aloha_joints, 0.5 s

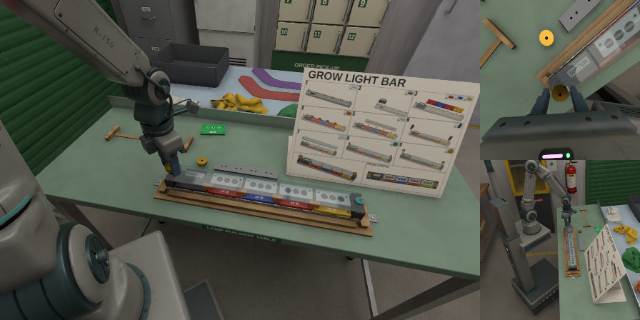R joints 1 12 -41 138 13 34 24, 308 -201 80, -1 0 -100, -97 -24 1, 41. Torso joints 496. Base. Camera -132 -162 509, 62 -35 -71, -48 -88 1
[0.010, 0.206, -0.719, 2.404, 0.232, 0.596, 0.412, 0.37, 0.496, 0.000, 0.000, 0.000]

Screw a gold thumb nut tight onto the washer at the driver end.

[0.215, 0.176, -0.495, 2.409, 0.142, 0.577, -0.612, 0.37, 0.496, 0.000, 0.000, 0.000]
